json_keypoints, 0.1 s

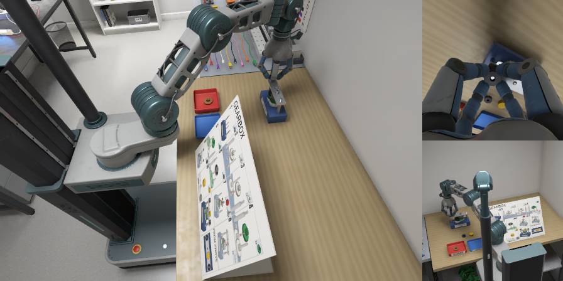R 657 266 980, 0 0 -100, -29 -96 0, 23, tips 0 -21 157, 21 0 157, 0 21 156, -21 0 157. Base. Camera 372 -467 1553, 1 61 -80, 99 -9 -5
{"arm": {"points": [657.5, 265.8, 1099.9, 663.7, 286.7, 979.9, 651.0, 245.3, 979.8], "thumb": [0.0, -20.9, 157.3], "index": [21.1, 0.0, 157.4], "middle": [0.0, 21.5, 156.4], "ring": [-21.4, 0.0, 157.0]}, "base": [0.0, 0.0, 0.000]}

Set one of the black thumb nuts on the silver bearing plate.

{"arm": {"points": [657.3, 266.0, 1099.9, 665.2, 278.1, 979.9, 649.1, 254.3, 979.9], "thumb": [0.0, -17.9, 156.3], "index": [16.1, 0.0, 155.4], "middle": [0.0, 17.5, 154.4], "ring": [-16.5, 0.0, 155.0]}, "base": [0.1, 0.0, 0.000]}
